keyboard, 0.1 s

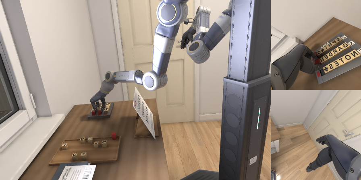R 327 216 1304, 0 100 0, -46 0 89, 96, tips 15 -12 123, 21 106 124, 4 106 125, -13 107 122, -28 104 102. L -276 508 1087, 0 100 0, 100 0 -3, 6, tips 15 -31 124, 15 -61 125, 7 -45 63, -10 -43 56, -22 -41 51. Base. Camera 550, -4 34 94, 99 10 0

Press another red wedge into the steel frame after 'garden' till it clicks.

L> a1 f2 x6
